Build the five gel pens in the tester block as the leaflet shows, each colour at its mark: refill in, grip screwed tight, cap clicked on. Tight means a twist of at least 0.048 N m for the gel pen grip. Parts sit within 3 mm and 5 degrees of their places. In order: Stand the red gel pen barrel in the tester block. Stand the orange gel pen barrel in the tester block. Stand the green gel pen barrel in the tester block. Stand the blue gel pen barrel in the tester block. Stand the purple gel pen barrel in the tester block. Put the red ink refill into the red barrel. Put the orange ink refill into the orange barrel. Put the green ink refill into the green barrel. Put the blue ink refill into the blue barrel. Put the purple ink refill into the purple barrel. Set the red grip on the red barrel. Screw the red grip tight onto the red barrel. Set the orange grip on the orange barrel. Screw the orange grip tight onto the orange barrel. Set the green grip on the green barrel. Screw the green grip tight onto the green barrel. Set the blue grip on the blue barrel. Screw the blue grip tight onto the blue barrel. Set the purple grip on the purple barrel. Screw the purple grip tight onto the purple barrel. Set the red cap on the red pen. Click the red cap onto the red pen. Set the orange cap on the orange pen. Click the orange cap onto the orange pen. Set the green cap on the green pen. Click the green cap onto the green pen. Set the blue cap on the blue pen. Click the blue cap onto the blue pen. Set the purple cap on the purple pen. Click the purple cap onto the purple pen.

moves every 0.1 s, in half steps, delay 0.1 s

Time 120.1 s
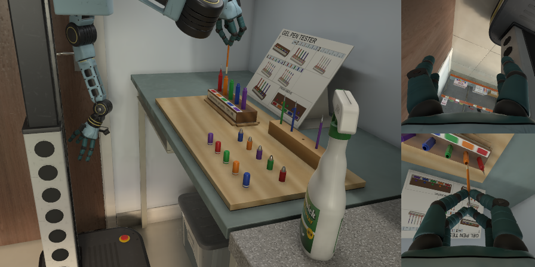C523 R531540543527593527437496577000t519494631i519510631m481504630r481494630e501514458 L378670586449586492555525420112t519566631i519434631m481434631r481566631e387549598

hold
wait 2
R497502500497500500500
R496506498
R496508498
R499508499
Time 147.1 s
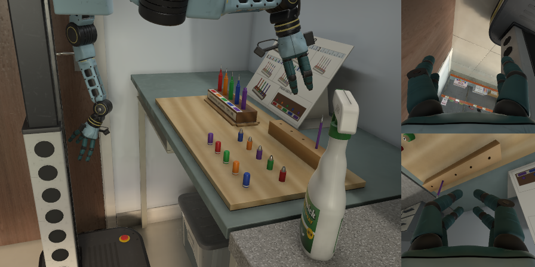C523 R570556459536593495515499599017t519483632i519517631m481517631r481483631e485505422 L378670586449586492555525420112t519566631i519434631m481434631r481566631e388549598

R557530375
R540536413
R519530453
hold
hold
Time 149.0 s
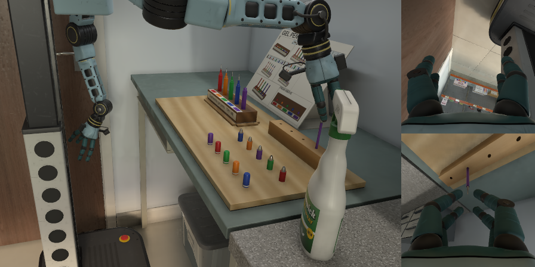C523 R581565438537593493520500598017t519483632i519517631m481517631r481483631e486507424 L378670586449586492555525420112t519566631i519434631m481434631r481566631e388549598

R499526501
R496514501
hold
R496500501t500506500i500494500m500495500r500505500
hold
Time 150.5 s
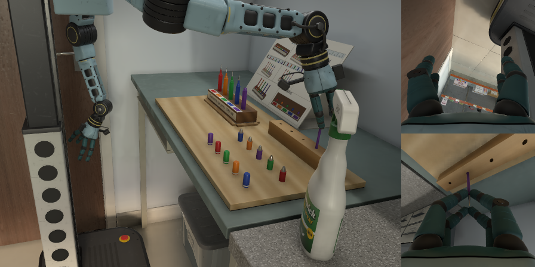C523 R581570438537593493520500598001t519493632i519510632m481506630r481494630e486509425 L378670586449586492555525420112t519566631i519434631m481434631r481566631e388549598

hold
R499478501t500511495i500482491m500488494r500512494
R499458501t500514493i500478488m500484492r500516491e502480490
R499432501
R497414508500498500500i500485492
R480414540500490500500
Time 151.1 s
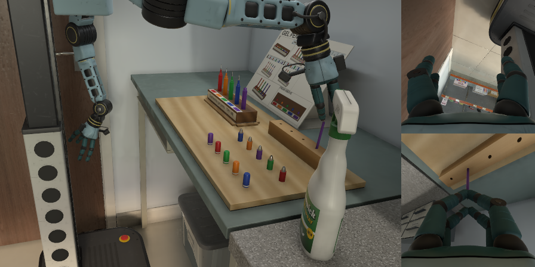C523 R580563438537593493519500598000t519496631i519503629m481506630r481495630e486506424 L378670586449586492555525420112t519566631i519434631m481434631r481566631e387549598

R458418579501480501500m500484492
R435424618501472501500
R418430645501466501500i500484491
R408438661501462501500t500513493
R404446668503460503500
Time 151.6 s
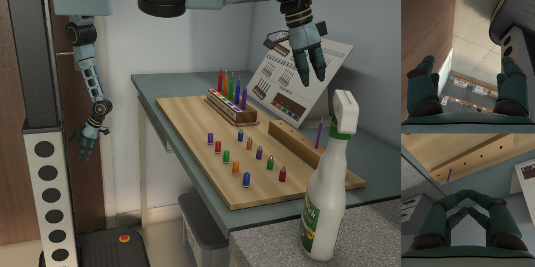C523 R571548458538593499504500600000t519494631i519505630m481506630r481495630e484501420 L378670586449586492555525420112t519566631i519434631m481434631r481566631e387549598

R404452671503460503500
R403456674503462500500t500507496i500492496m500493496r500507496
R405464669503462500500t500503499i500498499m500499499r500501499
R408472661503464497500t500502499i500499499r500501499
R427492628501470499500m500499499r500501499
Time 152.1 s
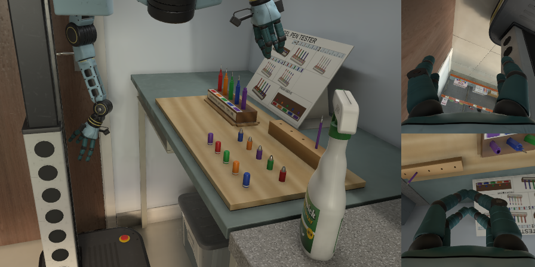C523 R552539492536593509477499597000t519494631i519506630m481507630r481494630e488504425 L378670586449586492555525420112t519566631i519434631m481434631r481566631e387549598

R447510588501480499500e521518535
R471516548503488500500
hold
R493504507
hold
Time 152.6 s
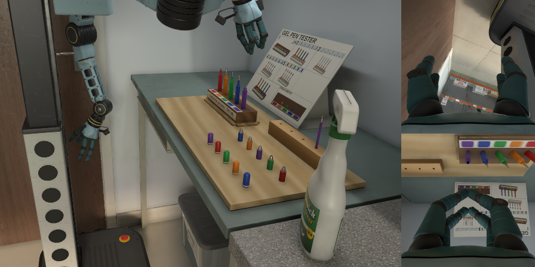C523 R544540506536592514466498594000t519494631i519507630m481507630r481493630e492508431 L378670586449586492555525420112t519566631i519434631m481434631r481566631e387549598

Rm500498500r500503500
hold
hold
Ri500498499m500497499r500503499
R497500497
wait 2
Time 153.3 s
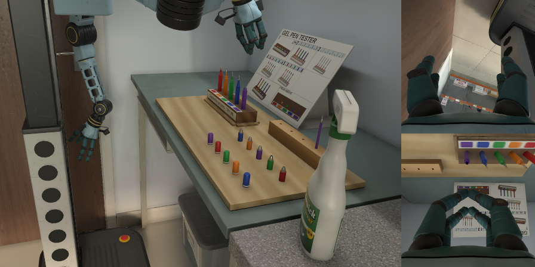C523 R543540507535592515466498594000t519494631i519507630m481507630r481494630e492508431 L378670586449586492555525420112t519566631i519434631m481434631r481566631e387549598

hold
R516506467499508501500t500502499
R536514430499516501500t500498499i500501499m500500499r500499499
R560524384499526501500t500492500i500508501m500505500r500494500
R577530355499532501500t500488500i500512501m500509501r500490501
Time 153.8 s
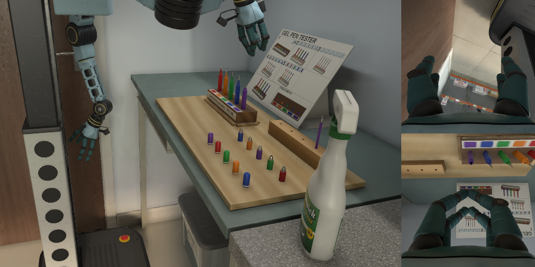C523 R546541502535593513469498595000t519493631i519507630m481507630r481493630e491507429 L378670586449586492555525420112t519566631i519434631m481434631r481566631e387549598

R583534336499536501500m500509501r500491501
R588536329497538500500
R589540328497538500500t500499500i500502500
R589542328497540500500
R588546329497540497500
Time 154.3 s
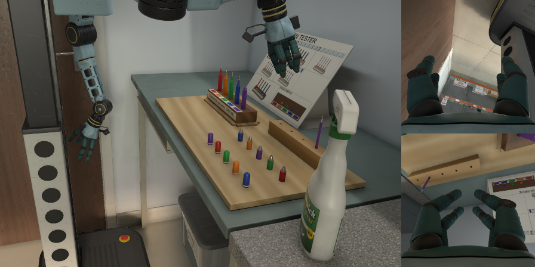C523 R563549471536593504493498600021t519482631i519518631m481517631r481484631e484503420 L378670586449586492555525420112t519566631i519434631m481434631r481566631e387549598

R583550339496538496500i500499500
R565556369496532496500t500501500
R544556409497522497500
R522540450497514497500
hold
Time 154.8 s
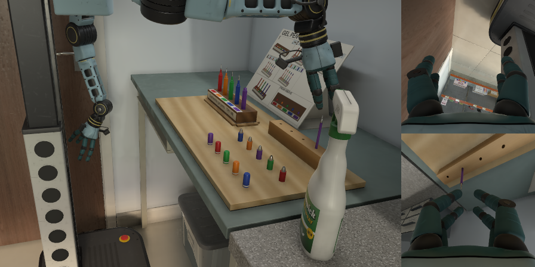C523 R579560441536593495516499599019t519483631i519518631m481517631r481483631e486505422 L378670586449586492555525420112t519566631i519434631m481434631r481566631e387549598

R502506493
hold
hold
hold
R498514504
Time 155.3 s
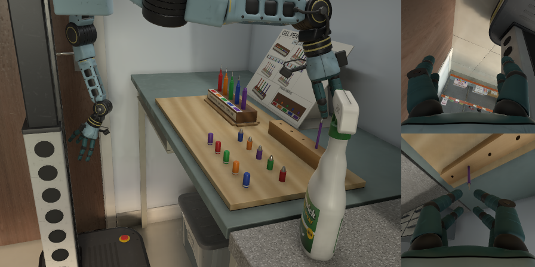C523 R581562438537593493519500598018t519483631i519518631m481517631r481483631e486506423 L378670586449586492555525420112t519566631i519434631m481434631r481566631e387549598

R497530506
R497540506
R496540504
R497526503
hold
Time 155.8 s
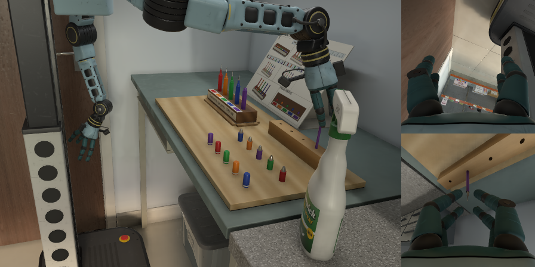C523 R581569438537593493519500598018t519483631i519518631m481517631r481483631e486508425 L378670586449586492555525420112t519566631i519434631m481434631r481566631e387549598

hold
Rt500504500i500496500m500495500r500505500
hold
Rt500504500i500496500m500495500r500505500
Rt500504500i500496500m500495500r500505500
